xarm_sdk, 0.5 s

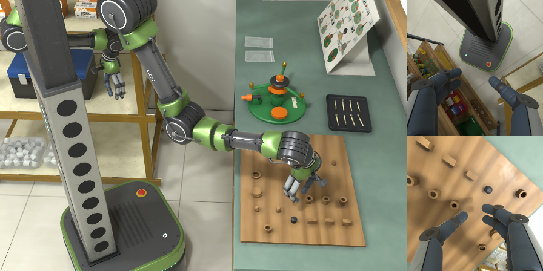R 405 -634 932, -6 0 -100, -99 -15 6, 25, tips 0 -22 145, 12 20 147, -12 20 147. L 116 188 827, -9 -39 -92, -24 90 -36, 49, tips 0 34 146, 12 -32 146, -12 -33 147. Base. Camera -291 -1390 2118, 33 64 -69, 89 -46 -1
right.set_servo_cartesian([405.2, -634.0, 931.8, 176.7, 0.6, -81.3])
right.set_gripper_position(169)
right.move_thumb(0.0, -21.9, 145.3)
right.move_index(11.5, 20.3, 146.7)
right.move_middle(-11.5, 20.3, 146.8)
left.set_servo_cartesian([115.9, 188.1, 827.1, -158.6, -10.3, -168.9])
left.set_gripper_position(332)
left.move_thumb(0.0, 33.7, 145.6)
left.move_index(11.5, -32.4, 146.2)
left.move_middle(-11.5, -32.9, 146.7)
base.move(0.0, 0.0, 0.0)

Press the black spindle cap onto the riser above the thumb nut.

right.set_servo_cartesian([375.0, -673.4, 918.8, 176.4, 0.1, -85.4])
right.move_thumb(0.0, -21.9, 145.2)
right.move_index(11.5, 20.0, 146.3)
right.move_middle(-11.5, 20.5, 146.8)
left.set_servo_cartesian([115.9, 188.2, 827.1, -158.6, -10.3, -168.9])
left.set_gripper_position(336)
left.move_thumb(0.0, 34.0, 145.6)
left.move_index(11.5, -32.7, 146.2)
left.move_middle(-11.5, -33.5, 146.7)
base.move(-0.1, 0.0, 0.0)
